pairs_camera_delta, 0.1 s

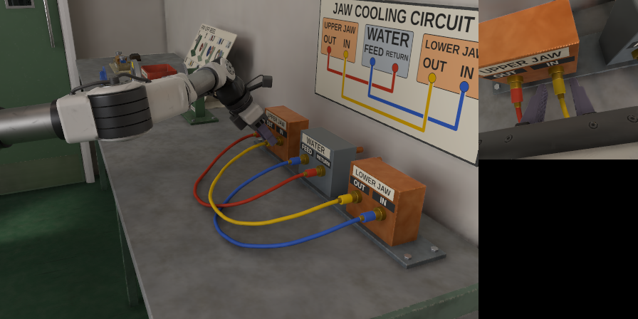R 76 -57 1141, 57 64 52, 37 37 -85, 36. Base. Camera 1334, -1 -92 -39

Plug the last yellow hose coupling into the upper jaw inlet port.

position x=-21 y=-24 z=-20 rotation rx=-0.1 ry=+0.1 rz=+0.0
